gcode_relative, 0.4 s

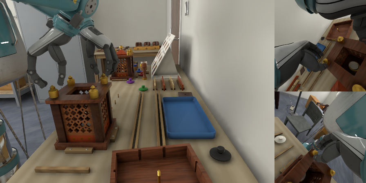R 318 -52 1026, 0 0 -100, -98 -18 0, 29, tips 15 25 124, 24 69 125, 7 69 125. L 429 61 1024, 0 1 -100, -94 34 0, 30, tips 16 -24 124, 24 -69 125, 6 -69 125. Base. Camera 590 -494 1153, -9 94 -34, 100 8 -5

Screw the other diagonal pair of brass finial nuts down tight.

T1 G91 G1 X0.7 Y0.7 Z-18.5 A0.0 B0.0 C0.0 S18.9
T1 M100 (thumb) 0.0 3.5 -1.3
T1 M100 (index) 0.0 -2.7 -0.5
T1 M100 (middle) -0.5 -3.2 -1.0
T2 G91 G1 X0.3 Y0.9 Z-18.1 A0.0 B0.0 C0.0 S26.3
T2 M100 (thumb) -0.3 -3.0 -0.6
T2 M100 (middle) 0.0 1.2 -0.5
